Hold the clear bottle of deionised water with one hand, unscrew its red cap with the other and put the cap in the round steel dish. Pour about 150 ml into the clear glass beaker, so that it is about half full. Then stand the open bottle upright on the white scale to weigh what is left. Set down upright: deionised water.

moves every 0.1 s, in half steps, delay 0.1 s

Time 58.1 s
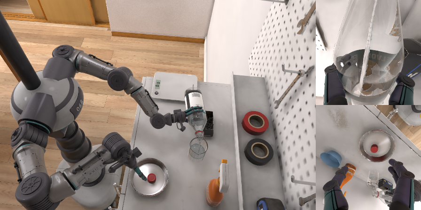C555 R485703327531595497447519582070t500459596i508540597m492540597e427663296 L544719391598502518500600490058t500534595i508465597m492464597e465691415

hold
hold
hold
L498498500
hold
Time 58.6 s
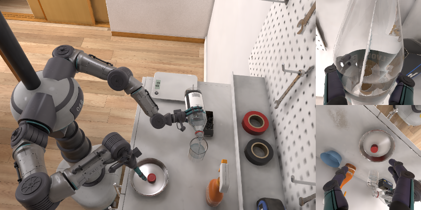C555 R485703327531595497447519582070t500459596i508540597m492540597e427663296 L544719391598502518500600490058t500534595i508465597m492464597e465691415

hold
hold
L500496500496500498500
L500494500488500499500
L498486498482500500500
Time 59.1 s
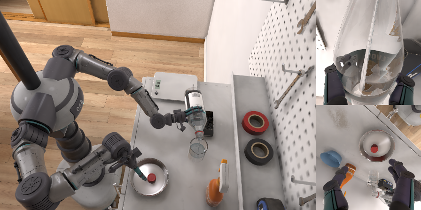C555 R485703327531595497447519582070t500459596i508540597m492540597e427663296 L544719391598502518500599487058t500534595i508465597m492464597e465691415

L498476498476500500500
L498468500470500501500
L498466502470500501500
L498476502482500500500
L500490500494500501500
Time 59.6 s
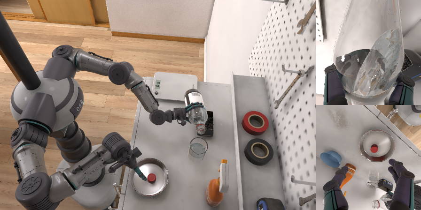C555 R485703327531595497447520582070t500459596i508540597m492540597e427663296 L543713391598506516500593463058t500534595i508465597m492464597e466684418

L500496500
hold
hold
hold
hold
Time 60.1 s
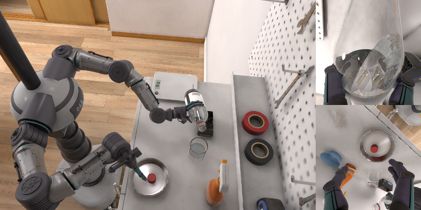C555 R485703327531595497447519582070t500459596i508540597m492540597e427663296 L543713391598507516500592461058t500534595i508465597m492464597e466684418

hold
L495486516496500500500
L493472531488502501500
L489464539480504502500
L488466543476506504500
